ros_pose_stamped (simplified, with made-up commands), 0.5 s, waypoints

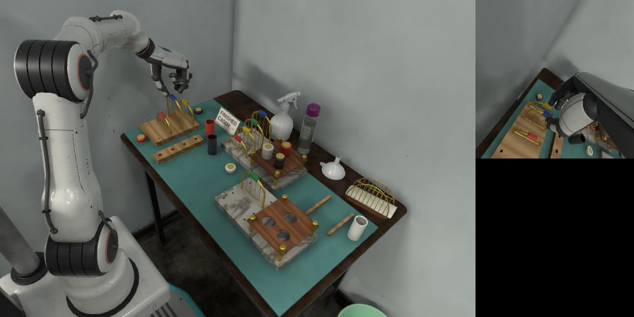R 558 429 185, 4 -1 -100, 100 -5 4, 29, tips 21 42 176, 33 91 178, 9 92 178, -14 57 94, -30 55 84. Base. Camera 44 -465 808, 51 52 -69, 75 -66 5
pose: {position: {x: 0.5581, y: 0.4288, z: 0.1853}, orientation: {x: 0.723, y: 0.690, z: 0.011, w: 0.016}}
gripper: {position: 0.0289}
thumb: {thumb_x: 0.0212, thumb_y: 0.0415, thumb_z: 0.1763}
index: {index_x: 0.0335, index_y: 0.0915, index_z: 0.1777}
middle: {middle_x: 0.0089, middle_y: 0.0920, middle_z: 0.1775}
ring: {ring_x: -0.0139, ring_y: 0.0570, ring_z: 0.0936}
little: {little_x: -0.0303, little_y: 0.0554, little_z: 0.0843}
base: {forward: 0.0000, left: 0.0000, turn_left: 0.000}

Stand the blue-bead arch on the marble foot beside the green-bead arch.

pose: {position: {x: 0.5577, y: 0.4257, z: 0.1638}, orientation: {x: 0.723, y: 0.690, z: 0.007, w: 0.013}}
gripper: {position: 0.0293}
thumb: {thumb_x: 0.0211, thumb_y: 0.0415, thumb_z: 0.1762}
index: {index_x: 0.0334, index_y: 0.0919, index_z: 0.1777}
middle: {middle_x: 0.0088, middle_y: 0.0920, middle_z: 0.1775}
ring: {ring_x: -0.0139, ring_y: 0.0565, ring_z: 0.0938}
little: {little_x: -0.0300, little_y: 0.0556, little_z: 0.0840}
